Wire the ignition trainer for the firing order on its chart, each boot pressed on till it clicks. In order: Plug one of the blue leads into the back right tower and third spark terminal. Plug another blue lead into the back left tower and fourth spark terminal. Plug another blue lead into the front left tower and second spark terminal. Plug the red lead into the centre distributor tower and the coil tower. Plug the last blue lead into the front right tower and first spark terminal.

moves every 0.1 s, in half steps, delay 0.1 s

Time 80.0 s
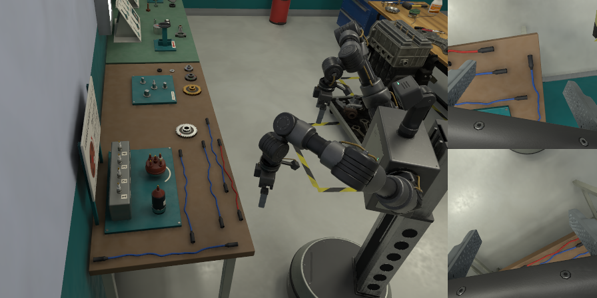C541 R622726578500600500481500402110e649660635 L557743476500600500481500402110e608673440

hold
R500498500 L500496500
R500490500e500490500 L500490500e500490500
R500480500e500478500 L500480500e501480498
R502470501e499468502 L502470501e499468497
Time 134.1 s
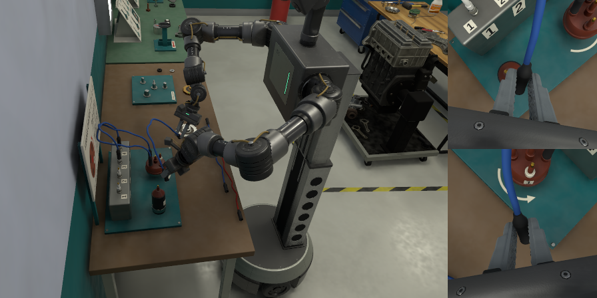C541 R472771580463584460411480541016e482684664 L464760512446581522561520577016e539681452

R454488432452526517500 L384480531533478531500
R457494431452526517500 L386488531533480531500e475556541
R461498432455526516500 L386496531533482531500
R468504442462524515500 L400506528526484526500
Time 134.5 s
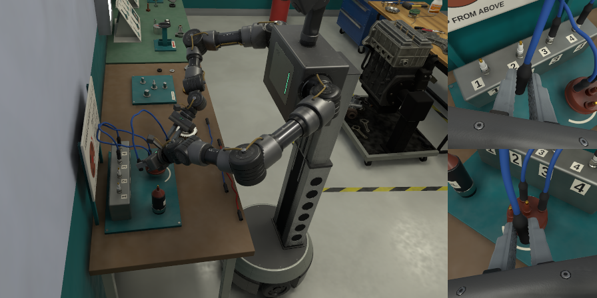C541 R462768566445562444423489563016e486700666 L439755518426560529544511589016e535692458

R476510452469518513500 L417514524522486520500
R485512464478512511500 L440516521516490515500
R493510475487506506500 L462516515509494510500
R501508487495502502500 L484512508505496504500
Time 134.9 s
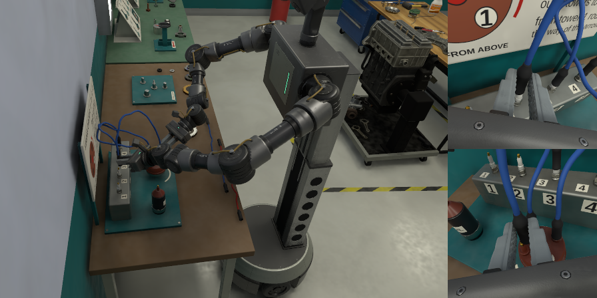C541 R456769555432543440433499575016e490713658 L420757523415543530534501594016e529703470

R502504496
R503500499
hold
hold
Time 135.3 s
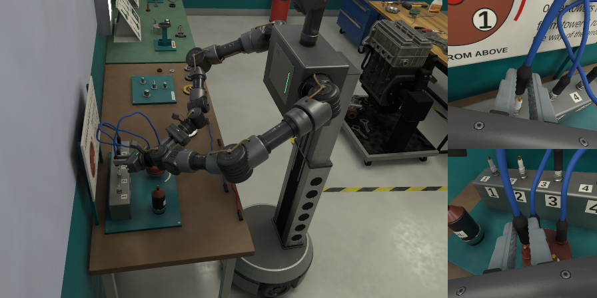C541 R456770554431541440434500575016e491715656 L418758524414541530532500595016e529705473

hold
L501502503
L501502503
hold
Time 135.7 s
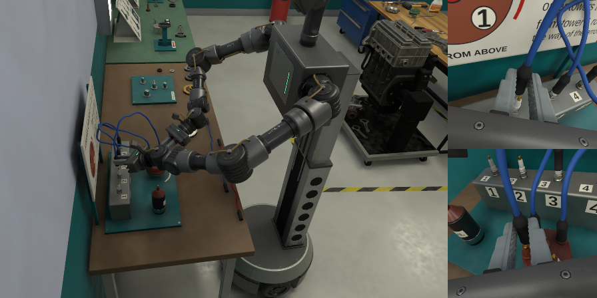C541 R456770554431541440434500575016e491715656 L418758524414541530533500595016e528706473

hold
R502506494497500501500 L500504504499500502500
R506510491497502503500 L503508510501500503500
R505514493 L503514508501500503500
R503518499 L503516503
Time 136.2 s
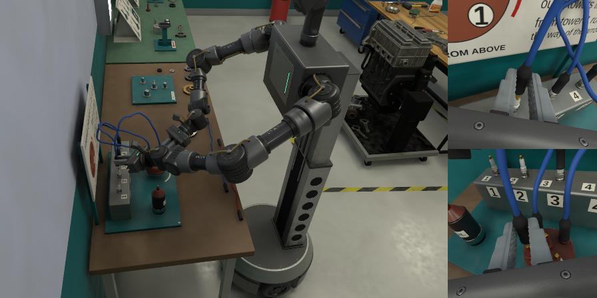C541 R456771553431540440434500576016e491716654 L418759525413540530533500595016e529707474

R503518499 L499516502
R500514500 L499514502
R500514500 L500514500
R500516500 L501516498
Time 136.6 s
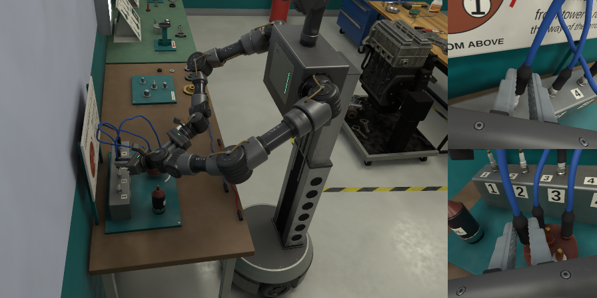C541 R457775553430539440435500576016e493719653 L418763526413539530533500594016e529709476

R502518501 L501518498
R502518501 L502518501
R500520500 L501520503
R500522500 L500520500
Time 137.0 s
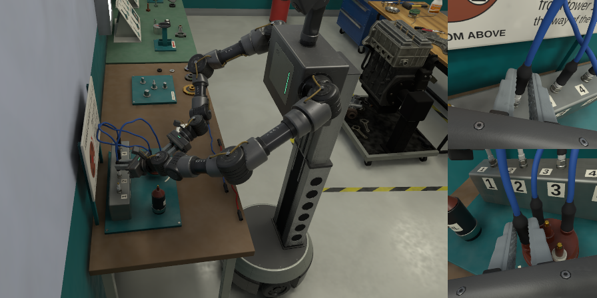C541 R457778553430539440435500576016e494721652 L418767525413539530533500594016e529711477

R500524500501498498500 L500524500499500497500
R500526500504498495500 L500528500498500495500
R500528500 L500528500
R500532500 L500532500499500493500
